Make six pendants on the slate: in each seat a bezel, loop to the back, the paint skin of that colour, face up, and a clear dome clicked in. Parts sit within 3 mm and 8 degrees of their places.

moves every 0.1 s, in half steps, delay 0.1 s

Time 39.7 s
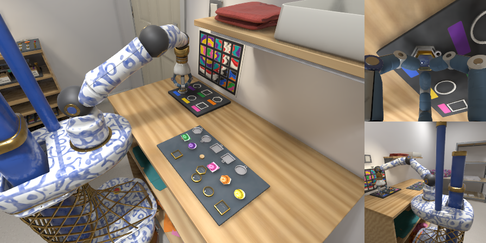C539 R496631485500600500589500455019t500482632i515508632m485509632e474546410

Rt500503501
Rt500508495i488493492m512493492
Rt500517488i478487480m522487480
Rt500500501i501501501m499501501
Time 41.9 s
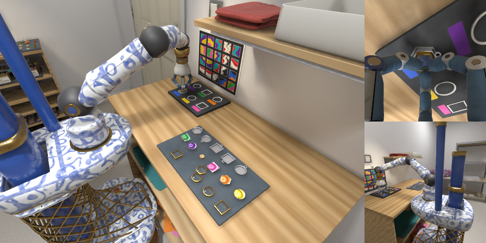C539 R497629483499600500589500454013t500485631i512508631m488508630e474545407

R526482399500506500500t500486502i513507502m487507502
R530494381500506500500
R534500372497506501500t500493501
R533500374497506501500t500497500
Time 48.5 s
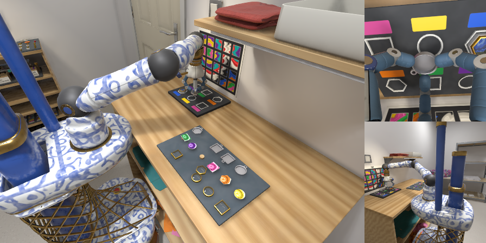C539 R512626471500600500488500599032t500475632i521512632m480511633e483561397

R511500588501428498500
R512500586501430498500
R513498573501440498500
R512498563501448498500e482528575
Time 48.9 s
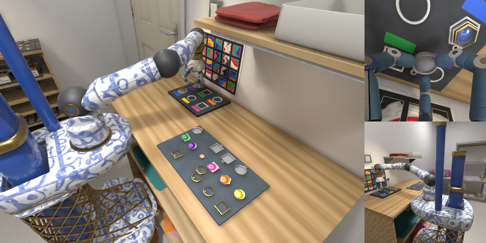C539 R514626487500600500446500584032t500475632i521512632m480511633e482565412

R511498545501462496500e492548555
R506500524501480498500e497540529
Re502520507
Rt500504498i492497496m508496495
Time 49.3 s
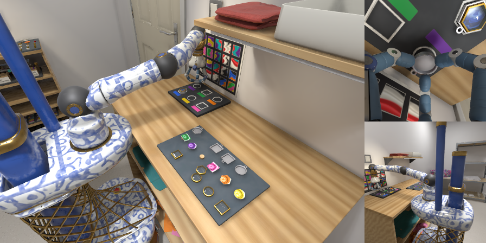C539 R516626497500600500424500565032t500475632i521512632m480511633e480574425

R501500498t500503498i493497496m507497496
hold
R504500495 B500502500
R508500490i493497497 B500505500
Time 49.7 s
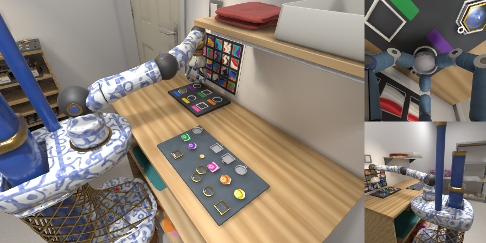C539 R516626496500600500424500565032t500475632i521511632m480511633e480574424

R509500486 B500508500
R511498483 B500511500
R515498478 B500513500
R516500476 B499514500
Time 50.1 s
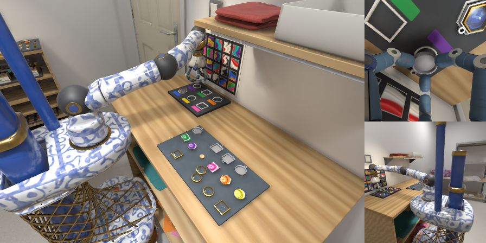C539 R516626496500600500424500565032t500475632i521511633m480511633e480574425

R516500476 B499514500
R516498476 B500514500
R517498479 B500514500
R515500482 B500512500
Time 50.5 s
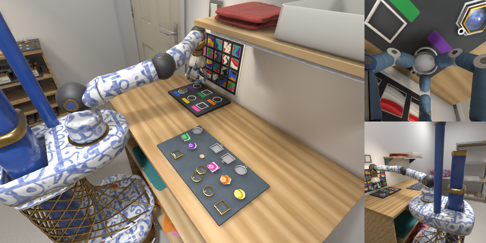C539 R516626496500600500424500565032t500475632i521511633m480511633e477574426

R511500483 B500510500
R507500488 B500507500
R504500495
R501498498
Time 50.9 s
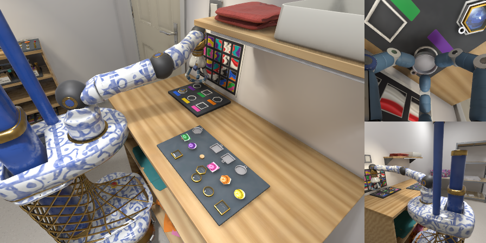C539 R516626496500600500424500565032t500475632i521511633m480511633e476574426

hold
hold
R499500502
R502500511500492500500
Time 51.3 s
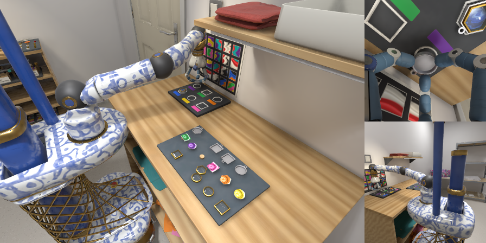C539 R516626496500600500424500565032t500475632i521511633m480511633e476573426

R505502521499486502500e485490533
R502510518500488500500e491490524
R502514507e499496508
R503512499e501500496
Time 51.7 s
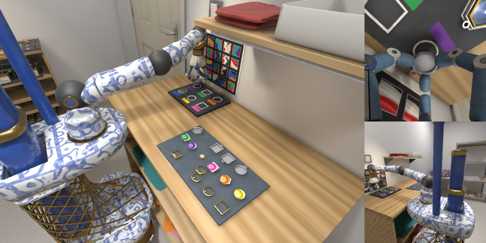C539 R517627499500600500420500560032t500475632i521511633m480511633e474572431

R500504500
hold
hold
R499512497499500502500
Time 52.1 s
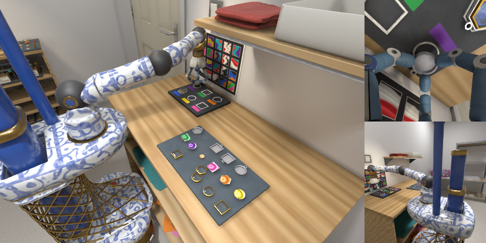C539 R517629499500600500420500560032t500475632i521511633m480511633e474572430

R497524497501500503500e502498494
R496526499e502494494
R498516499i493497496m508496496e500492496
R500510500t500503499m507497496e501498503
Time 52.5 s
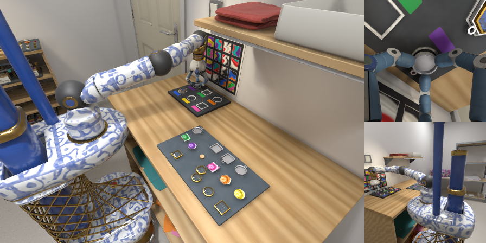C539 R516633499499600500420499560032t500475632i521511633m480511633e475572429

R500506500e498494499
hold
R500500500
hold
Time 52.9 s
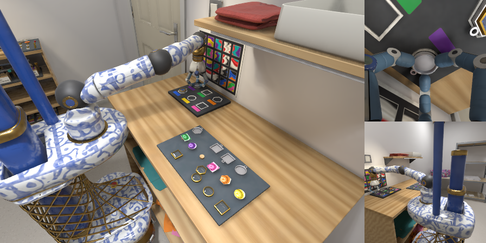C539 R517634499499600501420499560032t500475632i521511632m480511633e474571429

hold
Ri495498497m506498497
Rt500501500i498499499m502499499
Rt500499500i501500500m499500500
Rt500498500i501501500m499501500
Rt500497500i502501500m498501500
Rt500495500i505503500m494504500
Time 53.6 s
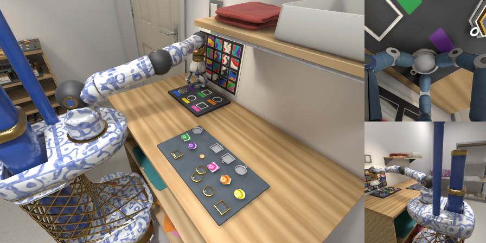C539 R517634499499600501420499560035t500473633i522512633m479512633e474571429

Ri505503500
hold
Ri502502500
hold
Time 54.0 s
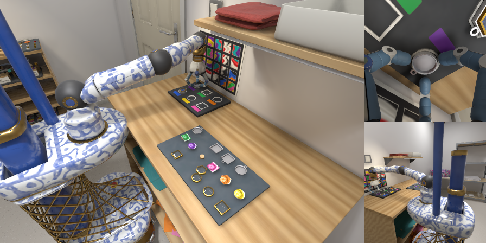C539 R517634499499600501420499560045t500469633i527515633m473515633e474571429

hold
R499482497t500504500i497499500m503499500
R498466493500502500500t500501500i497498499m503498499
R497460469500506500500i498499500m502499500
R497466441500508500500t500502500m501499500
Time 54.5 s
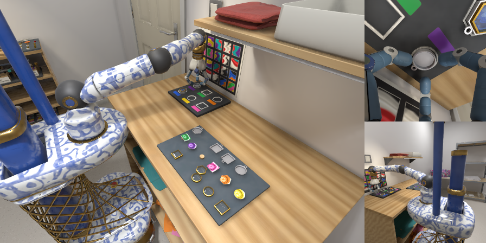C539 R516630498499600501420499561041t500471633i525514632m476514632e474569429

R494476410499512502500t500502500i499500500
R490488391499516502500
R489496378499518502500
R490498374499518502500
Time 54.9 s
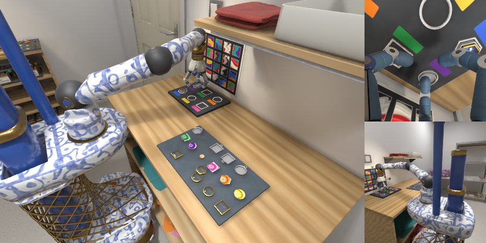C539 R514626475500600501428499569039t500472632i524514632m476513632e476561403

R490498374497518501500
R490500376497518501500
R488500374499518502500
R488500374499518502500
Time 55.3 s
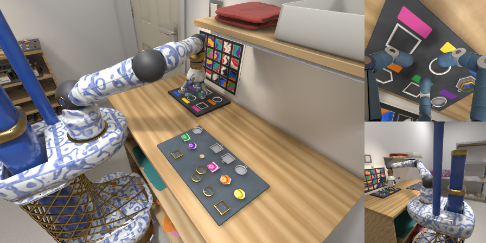C539 R512626453500600500436500577039t500472632i524514632m476513632e473556385

R490500376499518502500
R490498376497518501500
R490498376497518501500e446492413
R490500376499518502500e442498416
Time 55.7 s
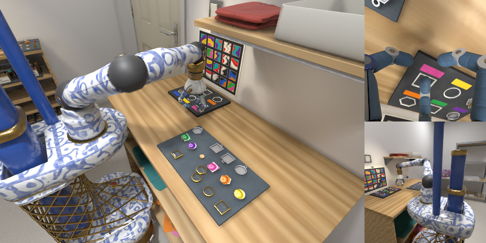C539 R509625423500600500448500586039t500472632i524514632m476513632e460552360

R490500374500518500500e438496423
R490498376498518499500e437496431
R490498381497518501500
R492500388499516502500
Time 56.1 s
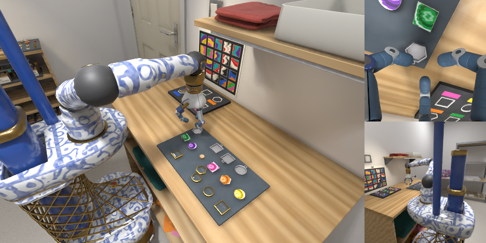C539 R506625397500600500460500592039t500472632i524514632m476513632e446552344

R491500400498514499500
R492502420498512499500
R495512451497508501500
R500520478
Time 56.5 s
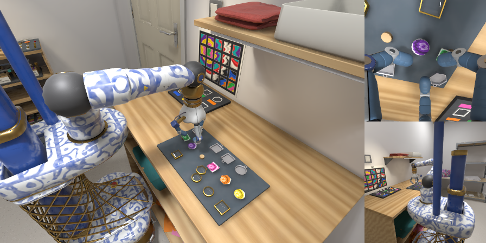C539 R504626381500600500468500595039t500472632i524514632m476513632e437552337

R500516494
R499506497500500500500
hold
hold
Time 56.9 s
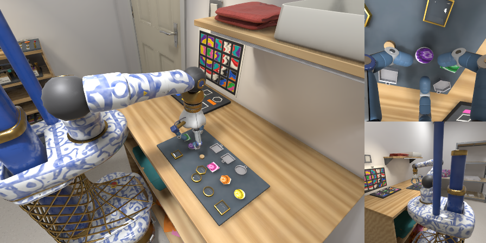C539 R504628380499600500468500595039t500472632i524514632m476513632e437553337

R503518499
R501536498
R501534498501500498500
R500522500
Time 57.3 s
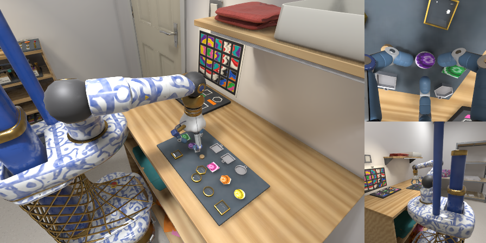C539 R504633379499600500468500595039t500472632i524514632m476513632e438555337

R500512500
R500508500
hold
R500500500
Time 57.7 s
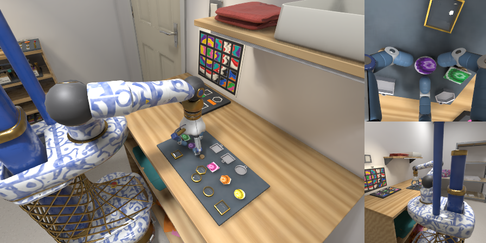C539 R505636379500600500468500595039t500472632i524514632m476513632e438556336

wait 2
Rt500505500i496497500m505498500
Rt500511500i491494500m509495500
Rt500501499i498498499m503499499
Rt500499500i499500500m501499500
Rt500498499i498499499m502499499
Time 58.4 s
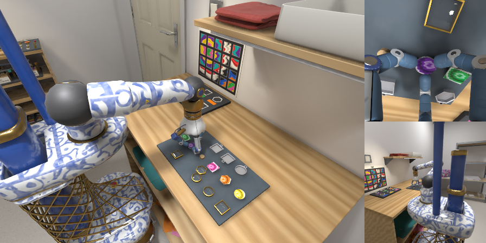C539 R505636379500600500468500595028t500478632i519511632m481511632e438556336

Rt500503499i494497498m506497498
Rt500504498i494496497m506496497
Rt500503499i496497498m504498498
Rt500504498i495497497m505497497
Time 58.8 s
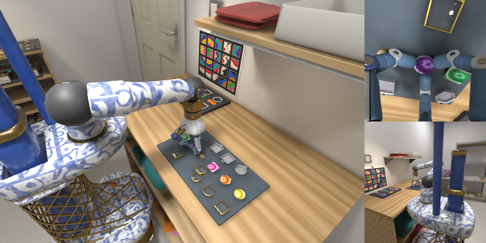C539 R505636379500600500468500595026t500477632i518510632m482510632e438556336

Ri494497497m506497497
Rt500505498
Ri493496496m507496496
hold
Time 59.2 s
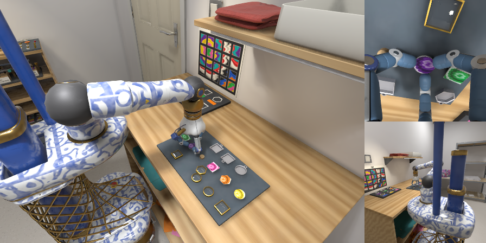C539 R505636379500600500468500595026t500477632i518510632m482510632e438556336

Rt500506497i492495496m508495495
hold
R500492500
R499474502
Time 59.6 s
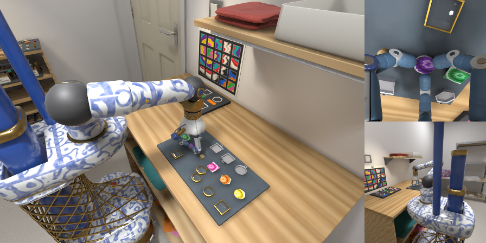C539 R505635379500600500468500595026t500477632i518510632m482510632e438556336

R502460518500498500500
R503456544500494500500
R506466573499492502500e535488533
R509480600500488500500e552494543
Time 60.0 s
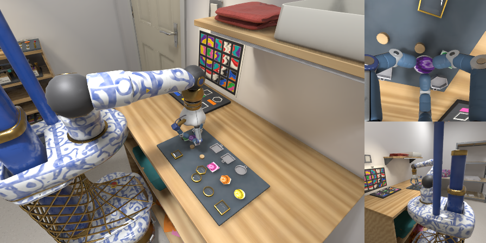C539 R505628385500600500466500594026t500477632i518510632m482510632e439552338

R511492616500486500500e563498554
R511498622500484500500e567500564
R510500626500484500500e567504571
R510502624502484501500
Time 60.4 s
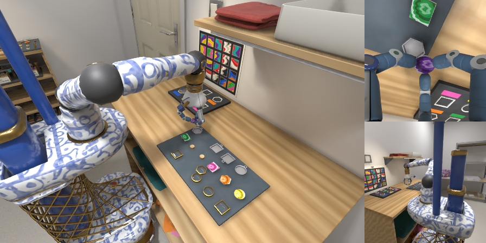C539 R508626412500600499455501589026t500477632i518510632m482510632e455552353

R510500624502484501500
R510500624502484501500
R510500626501484498500
R510500626501484498500
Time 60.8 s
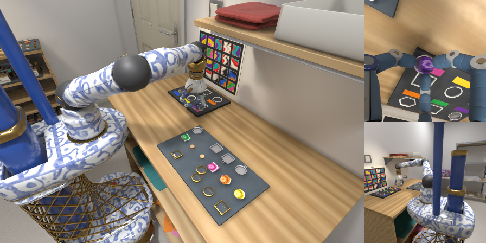C539 R510626435499600499446500584026t500477632i517510632m482510632e465553367

R511500622501486498500
R511500622503486499500
R511500622503484499500
R510502624501484498500
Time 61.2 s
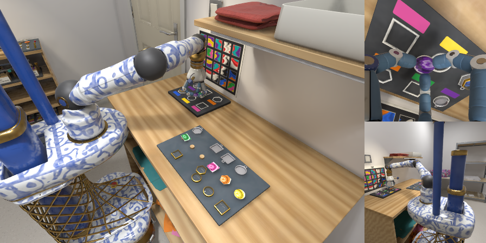C539 R513626462499600499437500578026t500477632i517510632m482510632e473556389

R511502622501484498500
R510500619501484498500
R509500606503486499500
R510500592503490499500i492495495m508496496
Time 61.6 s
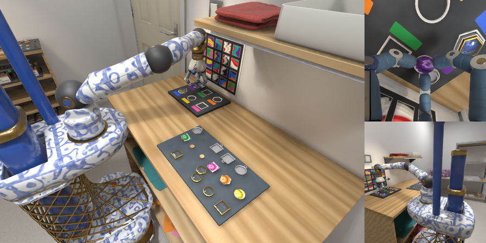C539 R515627487499600499428500570026t500477632i517510632m482510632e476562414

R508506563501492498500
R506518534
R504518512
R504510501
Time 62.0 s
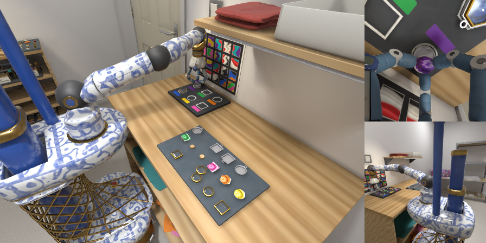C539 R517629499500600499425500566026t500477632i518510632m482510632e473568431

hold
R501500498
R500500500
R500504500
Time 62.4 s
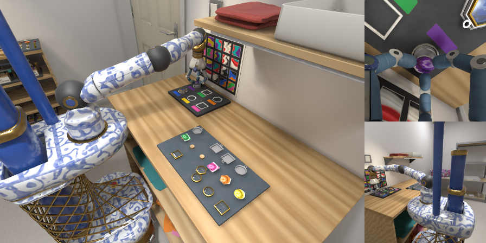C539 R517630499500600499425501566026t500477632i518510632m482510632e473568431

R498510499
R498514499502500501500
R500514500
R500512500
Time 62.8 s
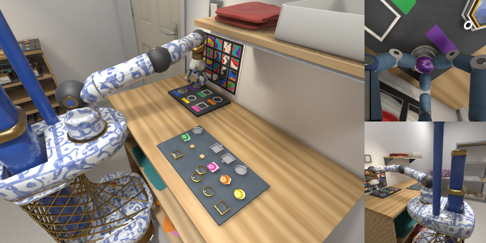C539 R517632499500600500425500566026t500477632i518510632m482510632e474569430

R500508500
R501504498
R501502498
hold
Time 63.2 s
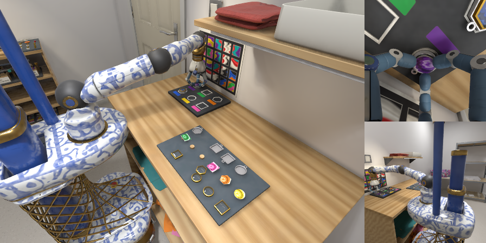C539 R517634499500600500425500566026t500477632i518510632m482510632e474570430

hold
Rt500505498i494496496m506497497
Rt500502499i498499499m502499499
Rt500499500i501500500m499500500
Rt500498500i501501500m499501500
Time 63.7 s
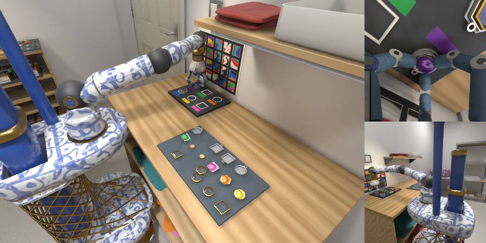C539 R517634499500600500425500566026t500477633i518510632m482510633e474570430

Rt500497500i502501500m498501500
Rt500495500i506503500m494503500
Ri506504500m494504500
Rt500497500i505503500
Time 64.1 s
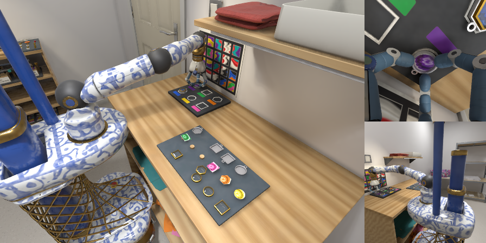C539 R517634499500600500425500566036t500473633i522513632m478512633e474570430

hold
hold
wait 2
R498482499t500501500
R498464493500502500500
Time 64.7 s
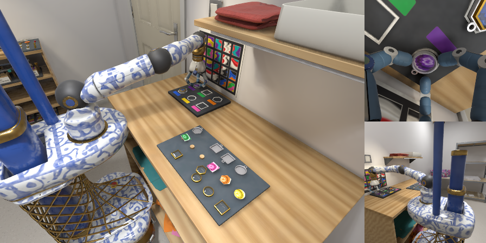C539 R517634499500600500425500566041t500471633i524514633m475514633e474569430

R499460463500510500500
R497468430500518500500
R495480400500524500500
R494490380500530500500
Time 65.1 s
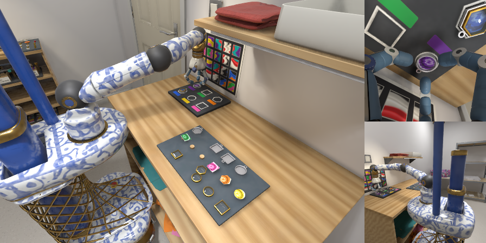C539 R516627492500600500430500571040t500472633i524514633m475514633e475564422

R495498372499534502500e501474374
R494500369499534502500
R492500369499534502500
R492498369499534502500
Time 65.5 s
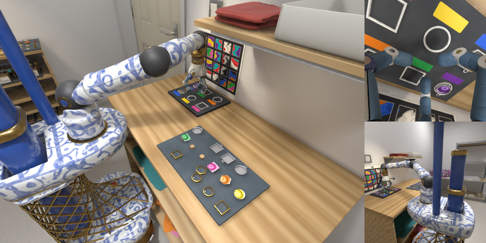C539 R514626463501600500450500587040t500472633i525514633m475514633e473556389

R495498367499534502500
R495500367499534502500
R494500369499534502500
R492500369497534501500
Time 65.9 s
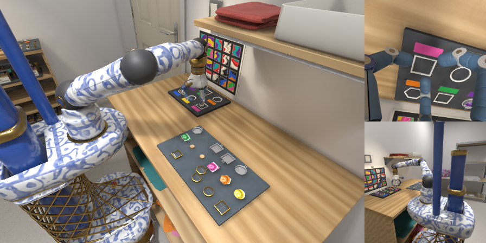C539 R513626439501600501470500595040t500472633i525514633m475514633e467552372

R494498371497534501500
R494498371499534502500
R494498369499532502500e439496430
R494500369499532502500e441500437
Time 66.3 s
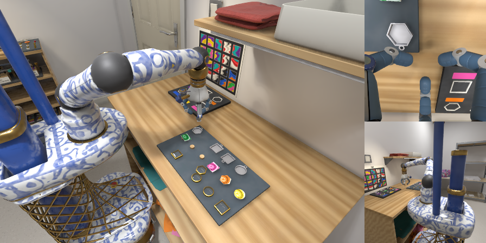C539 R511625408501600500498500600040t500472633i525514633m475514633e451548351

R494500371497534501500e440498445
R494498369498534499500
R494500371498534499500
R494500369499534502500
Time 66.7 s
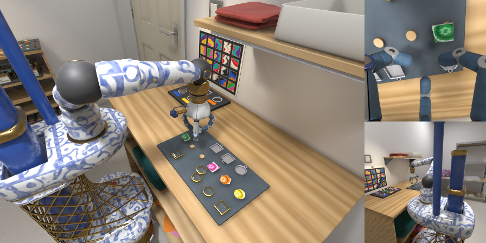C539 R509625384500600500519500598040t500472633i525514633m475514633e441548343

R495500374499532502500
R495498378498532499500
R494500393498528499500
R495502412498522499500
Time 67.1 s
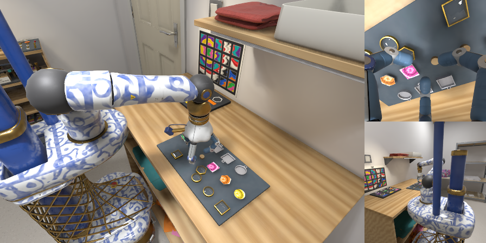C539 R508625358500600500542500591040t500472633i525514633m475514633e431549336

R497514445498514499500
R499522474
R500518494
hold
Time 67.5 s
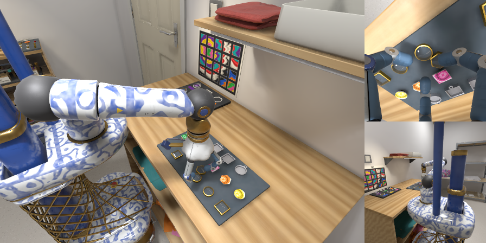C539 R507628344500600500552500586040t500472633i525514633m475514633e428551333

hold
R500500500500502500500
hold
hold
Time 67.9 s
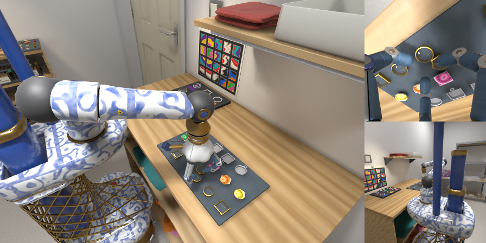C539 R507629344500600500552500585040t500472633i525514633m475514633e428551333

R500520500499500502500
R499538497
R499534497
R498520499
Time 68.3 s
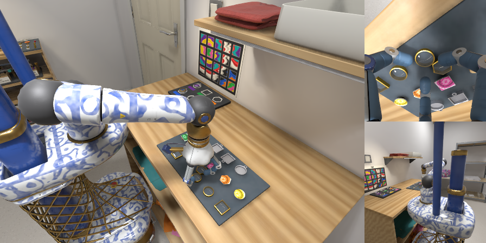C539 R507633344500600499552501585040t500472633i525514633m475514633e429553332

R500512500
R500508500
hold
hold
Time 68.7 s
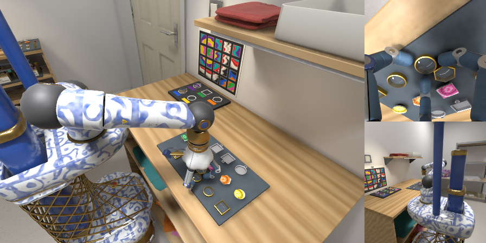C539 R507636344500600499552501585040t500472633i525514633m475514633e429555332

hold
Rt500506500i495497500m505497500
Rt500511500i490494500m510494500
Rt500501499i498498499m503498499
Rt500499500i499499500m501499500
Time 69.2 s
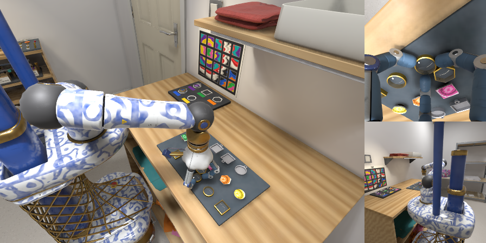C539 R507636344500600499552501585028t500479633i519511633m481511633e429554332

Rt500499499i498499499m503499499
Rt500503498i493496497m506496497
Rt500504498m507496497
Rt500502499i495497498m505497498
